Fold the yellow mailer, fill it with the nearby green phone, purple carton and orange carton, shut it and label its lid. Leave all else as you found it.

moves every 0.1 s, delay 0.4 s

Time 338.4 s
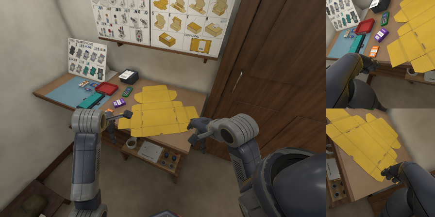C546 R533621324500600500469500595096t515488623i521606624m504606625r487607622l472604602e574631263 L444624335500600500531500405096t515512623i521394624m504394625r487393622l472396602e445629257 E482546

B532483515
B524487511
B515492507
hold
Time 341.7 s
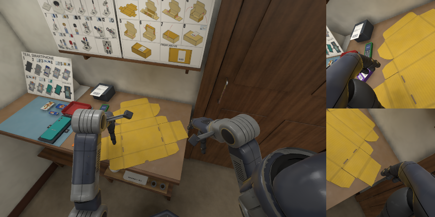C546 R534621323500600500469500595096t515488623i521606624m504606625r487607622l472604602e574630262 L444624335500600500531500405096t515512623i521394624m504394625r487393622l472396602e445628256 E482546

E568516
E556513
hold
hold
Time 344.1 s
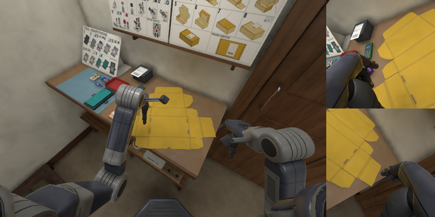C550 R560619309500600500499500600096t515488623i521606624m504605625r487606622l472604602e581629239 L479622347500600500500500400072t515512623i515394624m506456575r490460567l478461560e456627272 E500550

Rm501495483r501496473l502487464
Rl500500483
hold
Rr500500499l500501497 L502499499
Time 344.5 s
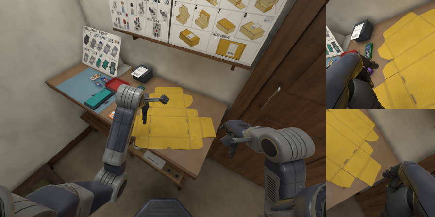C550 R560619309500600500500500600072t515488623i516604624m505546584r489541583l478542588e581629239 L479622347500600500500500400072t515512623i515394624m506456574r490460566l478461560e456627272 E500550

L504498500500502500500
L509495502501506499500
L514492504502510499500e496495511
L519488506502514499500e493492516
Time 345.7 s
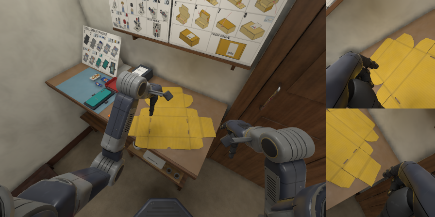C550 R560619309500600500499500600072t515488623i515606624m506543575r490540566l478539560e581629239 L494611352502600505456506410072t515512623i515394624m506456574r490460566l478461560e450619287 E500550

L504488495501526503500e469472519
L499491494500524503500e468471516
L493493493499521503500e468471512
L489494494498519502500e468471508
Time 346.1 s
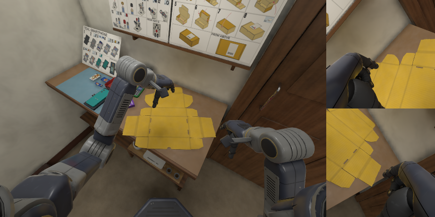C550 R560620309500600500499500600072t515488623i515606624m506543575r490540566l478539560e580629239 L501603352501600509423507437072t515512623i515394624m506456574r490460566l478461560e440608298 E500550

L486496494497516501500e470471505
L485497495496513501500e472473502
L484497496496511501500e476475501
L485496497496508500500e479478499
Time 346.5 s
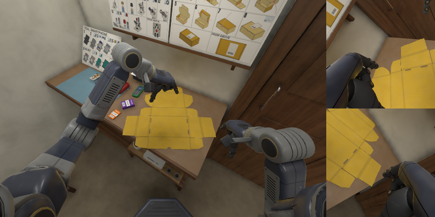C550 R560619309500600500499500600072t515488623i515606624m506543575r490540566l478539560e580629239 L499600350499600509405502468072t515512623i515394624m506456574r490460566l478461560e426594303 E500550

L487497497497506499500e482481498
L489498498497504499500e485485497
L492498498498503499500e491490498
L495498498e495494499
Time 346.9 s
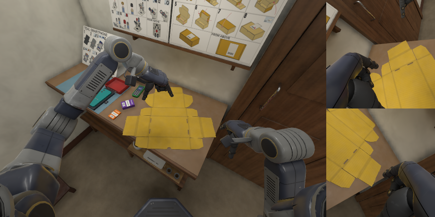C550 R560619309500600500499500600072t515488623i515606624m506543575r490540566l478539560e580629239 L492598349499600504401499487072t515512623i515394624m506456574r490460566l478461560e414583304 E500550

hold
hold
hold
hold
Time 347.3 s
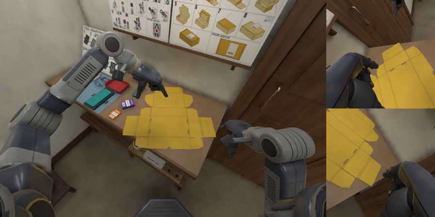C550 R561619309500600500499500600072t515488623i515606624m506543575r490540566l478539560e581629239 L488597348500600500400500493072t515512623i515394624m506456574r490460566l478461560e409578303 E500550

hold
L501500498
L502500497
hold
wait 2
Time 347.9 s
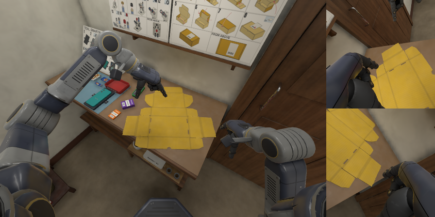C550 R561619309500600500499500600072t515488623i515606624m506543575r490540566l478539560e581629239 L487597348500600500400500493072t515512623i515394624m506456574r490460566l478461560e409578303 E500550

R501502499
R501504502499498500500
R501507507497496499500e515493508
R501511512496494499500e522490512
R500514516495492499500e526487516
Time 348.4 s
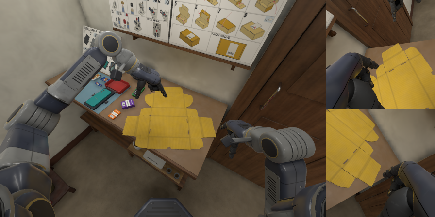C550 R560619309500600500499500600072t515488623i515606624m506543575r490540566l478539560e581629239 L487597348500600500400500493072t515512623i515394624m506456574r490460566l478461560e409578303 E500550

R500516520494491498500e529483521
R501516524493491498500e530479526
R502515528493491499500e530475531
R502513532494492499500e529471535
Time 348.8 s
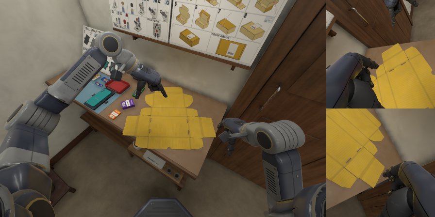C550 R560624315502600493490507599072t515488623i515606624m506543575r490540566l478539560e589625243 L487597348500600500400500493072t515512623i515394624m506456574r490460566l478461560e409578303 E500550

R503509535495494499500e525467539
R503503538496496500500e520464542
R502497540497498500500e515463543
R501492541e509462542
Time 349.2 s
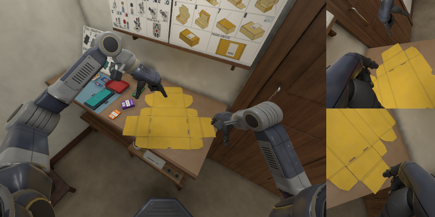C550 R560631327507598483477519596072t515488623i515606624m506543575r490540566l478539560e602615255 L487597348500600500400500493072t515512623i515394624m506456574r490460566l478461560e409578302 E500550

R500487541501500501500e504463538
R498483539502500502500e499466534
R497481534503501502500e496470530
R497481528503502502500e495474525
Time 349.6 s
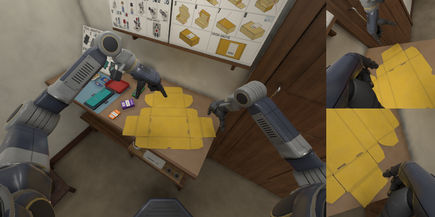C550 R561630345509597477474525593072t515488623i515606624m506543575r490540566l478539560e609598272 L487597347500600500400500493072t515512623i515394624m506456574r490460566l478461560e409578302 E500550

R497484521503501502500e494481519
R498490513503501501500e495488513
R499495505
hold
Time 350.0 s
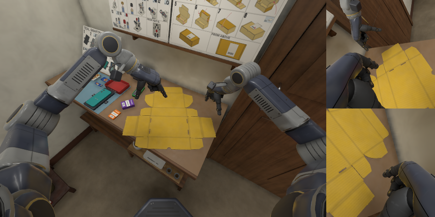C550 R559622361506598479475522594072t515488623i515606624m506543575r490540566l478539560e609585284 L487597347500600500400500493072t515512623i515394624m506456574r490460566l478461560e409578302 E500550

hold
hold
hold
R502501498
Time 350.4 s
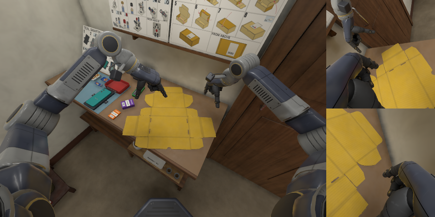C550 R558619365505598482475519595072t515488623i515606624m506543575r490540566l478539560e608581287 L487597347500600500400500493072t515512623i515394624m506456574r490460566l478461560e409578302 E500550

R502501497
R502500497
hold
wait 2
R501502499 L501502499
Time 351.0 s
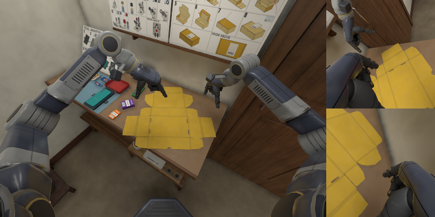C550 R558619364505598482475519595072t515488623i515606624m506543575r490540566l478539560e609582286 L487597347500600500400500493072t515512623i515394624m506456574r490460566l478461560e409578302 E500550

R501508499e496507505 L501508499e502507501
R501516499e496515504 L501516499e502515501
R501523499e496520504 L501522499e502521500
R501522499e497520504 L501522499e502521500
R501520498e497519504 L501520498e501520501
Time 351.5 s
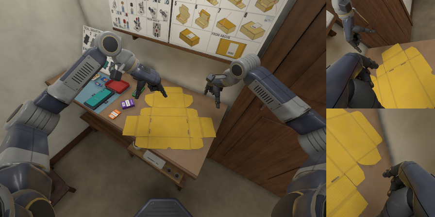C550 R559619364505598482475519595072t515488623i515606624m506543575r490540566l478539560e608583286 L487598347500600500400500493072t515512623i515394624m506456574r490460566l478461560e409579302 E500550

R501519498e497519504 L501518498e502519501
R501518498e497518504 L501517498e502519501
R501518499e497517505 L502517498e502518502
R501517499e497517505 L502517499e502518502
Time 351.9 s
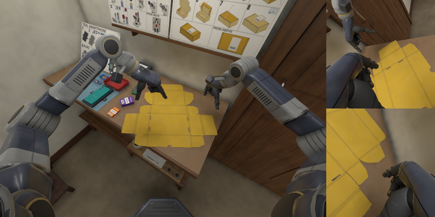C550 R558621364505598482475519595072t515488623i515606624m506543575r490540566l478539560e608584286 L487599348500600500400500493072t515512623i515394624m506456574r490460566l478461560e409580302 E500550

R501512499e497515506 L501512499e502515503
R501505499 L501505499
hold
hold
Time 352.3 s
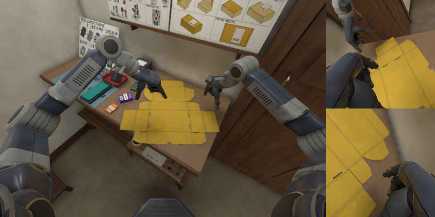C550 R558621364505598482475519595072t515488623i515606624m506543575r490540566l478539560e608583286 L487599347500600500400500493072t515512623i515394624m506456574r490460566l478461560e409579302 E500550

hold
hold
R501506501t500505501i500496501 L501502500t500495501i500504501
R502511502t500512501i500489501 L501503501t500493502i500507502
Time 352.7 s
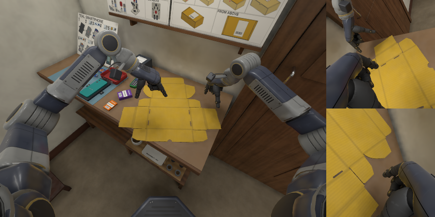C550 R558619365505598482475519595072t515488623i515606624m506543575r490540566l478539560e608581286 L487597348500600500400500493072t515512623i515394624m506456574r490460566l478461560e409578302 E500550

R502513502t500512501i500488501 L501504501t500485503i500514503m500500499r500500499l501500499
R501513502t500511499i500487495 L501504501500500501500t500496500i500505500m500501500r500500499l501500500
R501513502t500510493i500487487 L501504501t500491502i500510502m500500499l501500499
R501513503t500513485i500487483 L501503501t501476500i501524500m500500497r500500497l500500497
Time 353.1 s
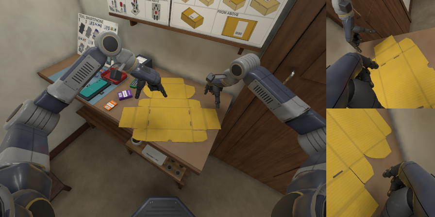C550 R559621365505598482475519595067t515491624i515603625m506543575r490540566l478539560e608583286 L487598348500600500400500493068t515509624i515397625m506456574r490460566l478461560e409578302 E500550

R502512503500500501500t501511484i500496492 L501504502t500498500i500503500m500499500r500500501l500501500
R502512502t500504491i500497495 L501504502t500488499i500511499m500500499r500500499l500500499
R501512502t499502498i500499500 L502504501t499516498i499483498m500500502r500500502l500500502
R501512501t499507500i501491497m500500497r500500498l501500498 L502503501500500500500
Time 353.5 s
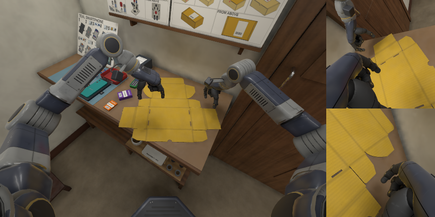C550 R559626367505598482475519595041t515507621i516583616m506543575r490540566l478539560e607585286 L487599349500600500400500493051t515499626i515409627m506457574r490460565l479461559e410579303 E500550

R501512500t500504499i500497499m500500499r500500499l501500499e496501504 L501503502
R501512500t501509498i501492498m500500497r500501498l501500498 L501504501
R501511500t501497498i500504499m500500501r500500501l500500501 L501503500
R500511499
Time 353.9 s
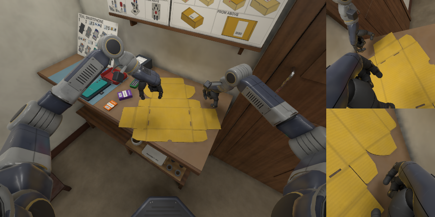C550 R559632368504598481475519595030t515515609i516578609m506543575r490540566l478539560e605588286 L487601350500600500400500493044t515494626i515413627m506456573r490460565l479461559e410579303 E500550

R500510498m500500502
R500510498
R501506498
hold
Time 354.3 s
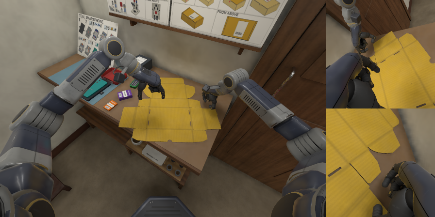C550 R559637369504598481475519595023t516520607i517574607m506543573r490540565l479539559e605590286 L487603351500600500400500493057t515502625i515405625m506456574r490460566l478461560e410580303 E500550

hold
R501500499
R501501499
R501506499
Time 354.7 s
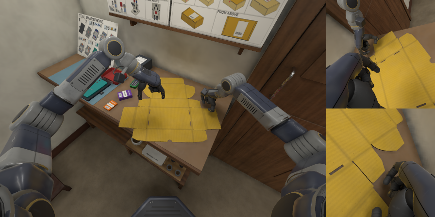C550 R559640368504598481475519595029t516517607i516577607m506543574r490540566l479539560e605591285 L487603351500600500400500493057t515502625i515405625m506456574r490460566l478461560e410580303 E500550

R500511499
R499513499
R499513498
R496508493500500499500
R494502488
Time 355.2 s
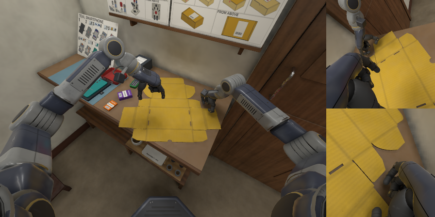C550 R559642369504598481475519595029t516517607i516577607m506543574r490540566l479539560e604592285 L487602351500600500400500493057t515502625i515405625m506456574r490460566l478461560e410580303 E500550

R493501485500501500500i500500501
R495501486500503500500e501501497
R495501485500505500500i500500501e501501498
R494501483499506500500e500503497
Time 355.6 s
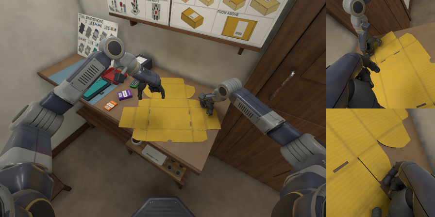C550 R557646366505598481475519595029t516517607i516577607m506543574r490540566l479539560e604594284 L487603351500600500400500493057t515502625i515405625m506456574r490460566l478461560e410580303 E500550

R493501482499507500500e499505497
R492501482500506500500e498505498
R493501484499505500500
R495501488499504500500i500499501
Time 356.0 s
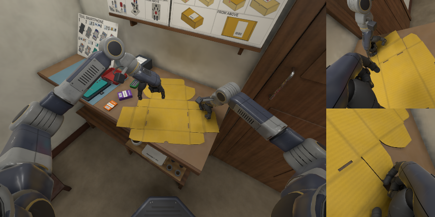C550 R554646360504598482482519597029t516517607i516578607m506543574r490540566l479539560e605596280 L487603351500600500400500493057t515502625i515405625m506456574r490460566l478461560e410580303 E500550

R497501493500503500500
R500499497
R504490503
R507481508
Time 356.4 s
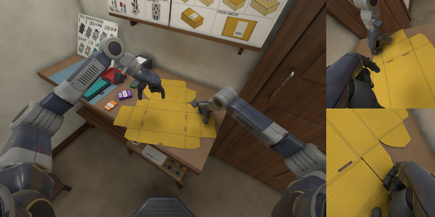C550 R551646354502598481490519598029t516517607i516578608m506543574r490540566l479539560e605598278 L487603351500600500400500493057t515502625i515405625m506456574r490460566l478461560e411580303 E500550

R505485506i500500499
hold
hold
hold
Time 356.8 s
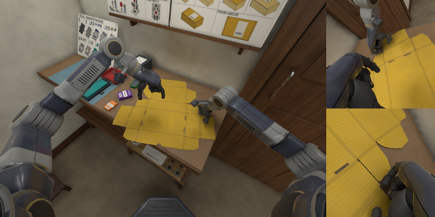C550 R551642355502598481491519598029t516517607i516577608m506543574r490540566l479539560e606596279 L487603351500600500400500493057t515502625i515405625m506456574r490460566l478461560e411580303 E500550

R501481502500499500500 L502516492505503500500t500503500i500496500
R501465509e499478519 L504532485511506500500
R499473524500498500500e492478526 L504536481513507499500
R497491539500497501500e481485531 L504536482513507499500
R497501548500496501500e474487534 L504537483513507499500
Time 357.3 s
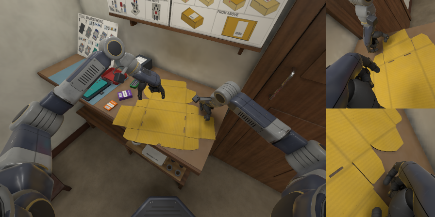C550 R552640356502598481491519598029t516516607i516577607m506543574r490540566l479539560e606594281 L487603351500600501400500493057t515503625i515405625m506456574r490460566l478461560e410582301 E500550

R498504552501496500500e469487534 L504537483513507499500
R498504552502496500500e464487533 L504537484512507499500
R497504549502496500500e459486533 L503535486510505499500
R498505543502497500500e458486529 L502529491506503500500
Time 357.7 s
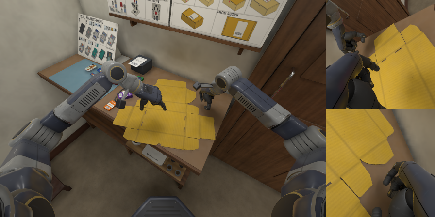C550 R551631370502598481487520597029t516516607i516577607m506543574r490540566l479539560e600586293 L489620345502598520400501504062t515505625i515401625m506456574r490460566l478461560e405596291 E500550

R499506537502498500500 L502522496
R500511530502498500500 L501519499
R500523517 L501519499e501505496
R501526506 L501515499
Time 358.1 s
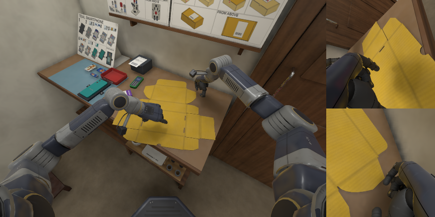C550 R549632392504598481481519596029t516516607i516577607m506543574r490540566l479539560e584580306 L490636339506593536401501513062t515506625i515401625m506456574r490460566l478461560e404607279 E500550

R502516500 L499510499
Lt504498500
R502502499
Lt506498501i503500501
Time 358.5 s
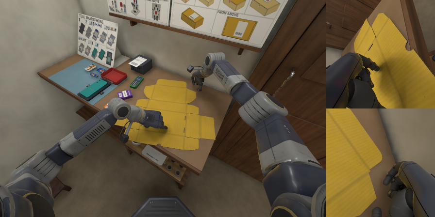C550 R548639404503598482479518596029t516516607i516577607m506543574r490540566l479539560e570579312 L491643339506593537401501513064t513507624i514401625m506456574r490460566l478461560e405609278 E500550

Lt507497501
R501502498 Li504501500
R501507497 Li503499500
R500511496 L500509500t504492502i502506502m500500499r500500499l501500499
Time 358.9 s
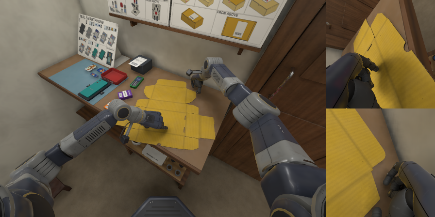C550 R549642405504598483479517596029t516516607i516577607m506543574r490540566l479539560e569579312 L490643339506592538401501513064t511507623i513400625m506456574r490460566l478461560e405609278 E500550

R500512496 Lt503486503i501513503m500500497r500500497l501500497
R500510496 Lt503489502i501510502
R499505494 Lt504486502i502512502m500500497r500500497l501500497
R497503491i500501501 Lt504479503i503519503m500500497r500500497l501500497
